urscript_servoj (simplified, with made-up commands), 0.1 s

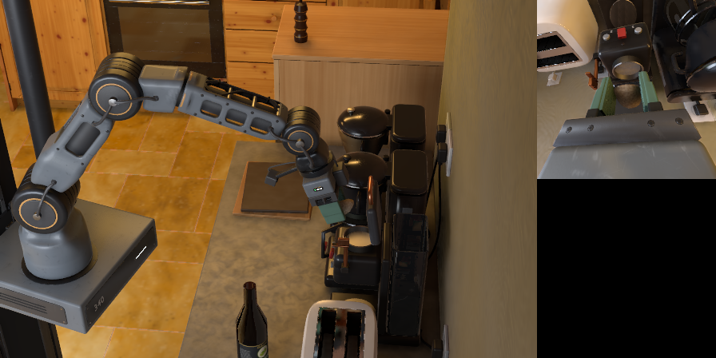R joints -19 28 82 -1 49 2, 605 180 302, 34 10 -94, -29 96 0, 38. Torso joints 541. Camera 1049 -1114 1377, -33 73 -59, 92 40 -2
servoj([-0.3238, 0.4935, 1.4366, -0.0167, 0.8535, 0.0386])
rq_move(152)
set_torso([0.541])

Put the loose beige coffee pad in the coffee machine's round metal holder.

servoj([-0.3214, 0.5773, 1.3838, -0.0161, 0.8212, 0.0364])
rq_move(153)
